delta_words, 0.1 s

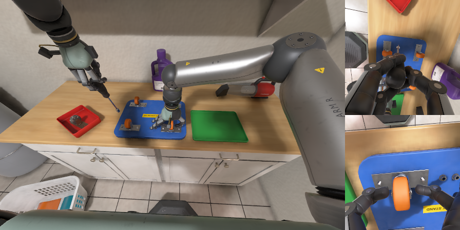R -9 497 374, -4 100 3, -100 -4 4, 41, tips 0 -31 128, 23 98 133, 0 28 130, -23 97 134. L -286 235 393, -4 97 25, -3 -26 97, 24, tips 0 10 144, 23 -3 147, 0 -31 146, -23 11 140. Base. Camera 543, 0 74 68, 100 0 0

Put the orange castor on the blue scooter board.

R close 1t500501500i500503498m500500500r500503498 L right 0 tipaway 0 close 15t500486494i500499500m500524492r500500500 B500500500
